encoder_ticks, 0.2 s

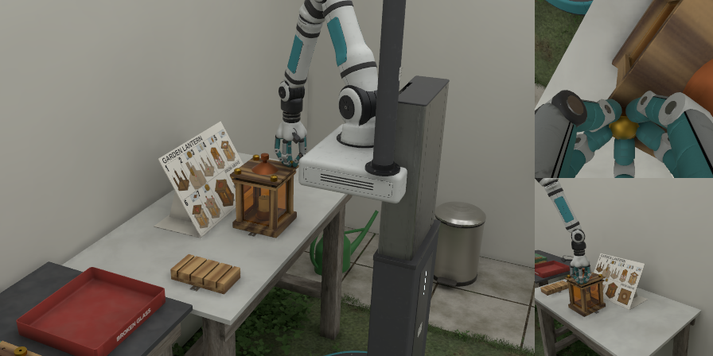R joints 32 24 134 0 22 -13, 372 -194 222, 0 0 -100, 94 -33 0, 19, tips 0 -17 146, 16 -5 146, 12 13 146, -10 14 147, -16 -6 146. Torso joints 839. Base. Camera -486 1676 1073, 41 -81 -41, -89 -45 -1
2412,2319,3572,2048,2301,1902,19,0,-17,146,16,-5,146,12,13,146,-10,14,147,-16,-6,146,839,0,0,2048

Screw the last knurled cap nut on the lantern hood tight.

2413,2319,3572,2049,2302,2208,4,0,-7,140,2,-1,138,1,2,138,-1,0,137,-3,0,139,839,0,0,2048
